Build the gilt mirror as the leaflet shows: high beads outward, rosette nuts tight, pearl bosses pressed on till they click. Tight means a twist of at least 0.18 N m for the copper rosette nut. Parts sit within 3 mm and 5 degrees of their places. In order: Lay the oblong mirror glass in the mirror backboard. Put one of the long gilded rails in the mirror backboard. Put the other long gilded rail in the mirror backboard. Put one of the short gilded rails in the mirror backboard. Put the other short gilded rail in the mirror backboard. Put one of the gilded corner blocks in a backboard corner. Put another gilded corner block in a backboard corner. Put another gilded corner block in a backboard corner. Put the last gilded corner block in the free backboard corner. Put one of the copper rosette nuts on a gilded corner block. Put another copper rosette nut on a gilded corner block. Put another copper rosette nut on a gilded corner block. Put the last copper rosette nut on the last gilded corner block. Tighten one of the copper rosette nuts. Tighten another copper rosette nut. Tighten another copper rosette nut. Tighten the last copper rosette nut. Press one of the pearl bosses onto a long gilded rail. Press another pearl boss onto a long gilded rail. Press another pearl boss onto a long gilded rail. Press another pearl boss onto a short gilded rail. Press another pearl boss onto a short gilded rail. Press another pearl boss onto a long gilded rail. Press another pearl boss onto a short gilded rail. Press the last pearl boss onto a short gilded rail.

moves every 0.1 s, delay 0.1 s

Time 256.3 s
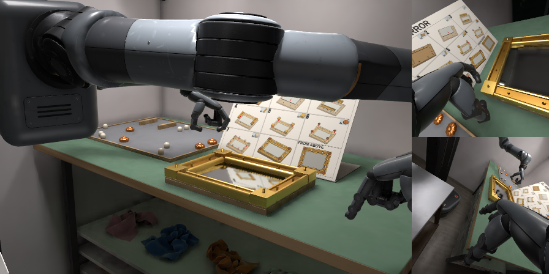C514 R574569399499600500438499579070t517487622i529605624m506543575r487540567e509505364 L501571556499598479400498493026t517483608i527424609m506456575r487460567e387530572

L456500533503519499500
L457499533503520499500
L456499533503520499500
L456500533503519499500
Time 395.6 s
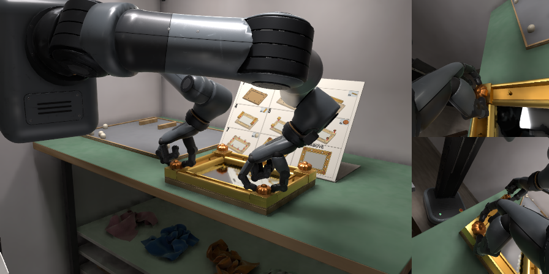C514 R535584468500600500406500534016t515524608i526569609m506545563r486543556e523504390 L481585511500600502599500484016t518476608i526431609m506455563r486457556e446504556

L500500499500500500500
hold
hold
hold
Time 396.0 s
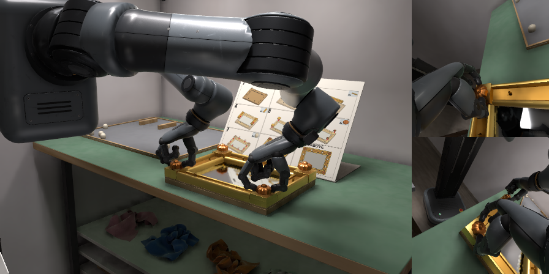C514 R535584468500600500406500534016t515524608i526569609m506545563r486543556e523504390 L481585511500600501599500485016t517476608i526431609m506455563r486457556e446504556

L500500499500500500500
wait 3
Lt499485494i499514493
Lt500494498i500506498
Rt509518493 Lt500501500i500500501
Li500499500
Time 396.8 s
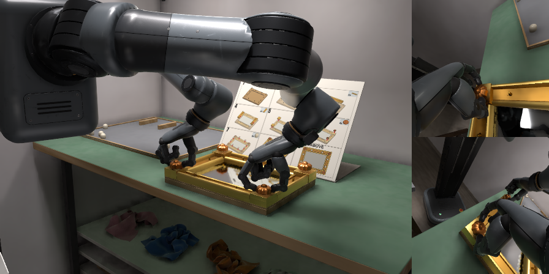C514 R535584468500600500406500534016t515524608i526569609m506545563r486543556e523504390 L481585511500600501599500486017t517476608i526431609m506455563r486457556e446504556

Lt500502500i500498500
L500500500t499503500i500498499
Lt500504500i500498500
Lt500502500i500498500
